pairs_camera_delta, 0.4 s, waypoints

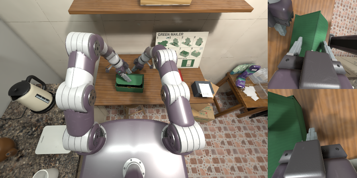R -3 -160 914, -50 39 78, 10 -86 50, 0. L -34 -93 783, 50 51 70, -2 82 -58, 69. Base. Head 0 60. Camera 792, 0 -50 -87

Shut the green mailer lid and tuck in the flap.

R: position x=-1 y=+18 z=-10 rotation rx=-0.6 ry=-0.4 rz=-0.7 grip=+1 | L: position x=-2 y=+1 z=+9 rotation rx=+4.9 ry=+1.8 rz=+2.0 grip=-12 | base forward=+0 left=+0 turn_left=+0.0
